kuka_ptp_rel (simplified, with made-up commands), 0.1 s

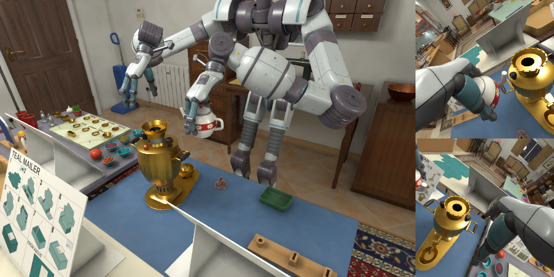R joints 69 49 -48 119 47 -86 46, 675 -176 335, 1 0 -100, 99 16 1, 119, tips 21 -12 152, 30 127 154, 6 128 154. L joints 64 36 -48 121 30 -104 63, 660 112 301, 0 0 -100, -99 -16 0, 98, tips 22 1 155, 30 -120 157, 6 -115 155. Torso joints 530. Base. Camera 1222 634 662, -66 -57 -49, -64 77 -4

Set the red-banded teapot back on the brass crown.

R: PTP_REL {A1 -1.06, A2 2.82, A3 1.10, A4 0.92, A5 1.53, A6 1.40, A7 -0.84}
L: PTP_REL {A1 1.52, A2 -2.49, A3 -0.75, A4 -1.96, A5 -0.43, A6 -0.86, A7 0.14}
L: GRIP(83.0)
